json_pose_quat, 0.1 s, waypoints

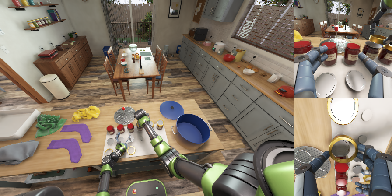R 599 2 1011, -1 0 -100, -99 -11 1, 64, tips 0 -40 145, 12 42 146, -12 40 147. L 516 152 979, 98 -12 -13, -12 -99 0, 77, tips 0 48 145, 12 -46 147, -12 -46 147. Base. Camera 115 -8 1834, 70 -8 -71, -11 -99 0
{"right": {"position": [0.599, 0.002, 1.011], "rotation": [0.003, 0.744, -0.668, -0.005], "gripper": 0.064, "thumb": [0.000, -0.040, 0.145], "index": [0.012, 0.042, 0.146], "middle": [-0.012, 0.040, 0.147]}, "left": {"position": [0.516, 0.152, 0.979], "rotation": [0.041, 0.750, -0.044, 0.658], "gripper": 0.077, "thumb": [0.000, 0.048, 0.145], "index": [0.012, -0.046, 0.147], "middle": [-0.012, -0.046, 0.147]}, "base": [0.000, 0.000, 0.000]}

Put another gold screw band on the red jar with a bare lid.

{"right": {"position": [0.607, 0.003, 1.002], "rotation": [-0.005, 0.741, -0.672, 0.000], "gripper": 0.049, "thumb": [0.000, -0.031, 0.144], "index": [0.012, 0.032, 0.146], "middle": [-0.012, 0.034, 0.146]}, "left": {"position": [0.516, 0.151, 0.979], "rotation": [0.041, 0.750, -0.044, 0.659], "gripper": 0.078}}
